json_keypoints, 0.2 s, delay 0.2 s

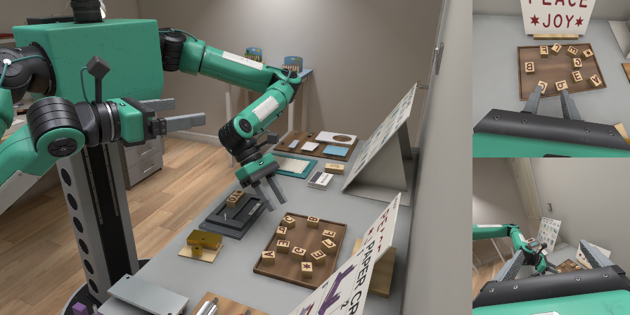R 545 -126 376, 28 96 -7, 96 -28 0, 110. L 588 122 79, 65 -3 -76, -4 -100 1, 38. Base. Camera 1024 -542 562, -59 69 -41, 77 64 -3
{"right": {"points": [511.4, -241.2, 384.5, 483.0, -107.9, 376.1, 607.7, -144.9, 375.7]}, "left": {"points": [510.1, 125.8, 169.9, 586.7, 93.0, 78.9, 589.1, 150.8, 78.4]}, "base": [0.0, 0.0, 0.000]}

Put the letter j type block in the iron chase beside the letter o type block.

{"right": {"points": [511.2, -241.7, 384.4, 482.9, -108.5, 376.0, 607.5, -145.4, 375.8]}, "left": {"points": [603.7, 66.8, 167.7, 682.2, 94.5, 76.6, 645.3, 139.1, 76.7]}, "base": [0.0, -0.1, 0.000]}
